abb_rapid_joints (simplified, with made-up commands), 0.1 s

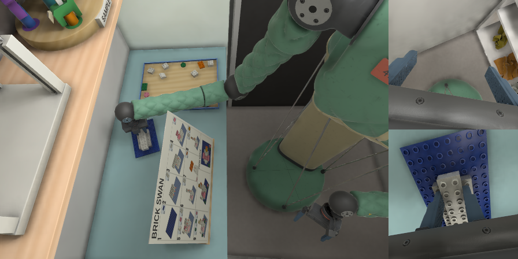R joints -3 18 37 92 16 -101 91, 483 -720 48, 0 0 -100, -81 58 0, 30. L joints -17 36 -46 121 -16 -66 61, 362 144 -11, 50 0 -86, 0 -100 0, 110. Torso joints 915. Base. Camera 595 -147 1049, -26 -33 -91, -62 77 -11
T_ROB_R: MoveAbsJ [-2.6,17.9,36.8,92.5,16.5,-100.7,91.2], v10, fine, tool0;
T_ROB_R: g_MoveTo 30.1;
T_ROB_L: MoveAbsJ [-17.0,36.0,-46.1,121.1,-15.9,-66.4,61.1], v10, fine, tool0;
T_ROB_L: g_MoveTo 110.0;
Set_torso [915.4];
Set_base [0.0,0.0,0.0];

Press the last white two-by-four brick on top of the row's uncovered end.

T_ROB_R: MoveAbsJ [-2.6,17.8,36.9,92.0,16.7,-100.1,91.0], v20, fine, tool0;
T_ROB_R: g_MoveTo 45.1;
Set_base [0.0,0.1,0.0];
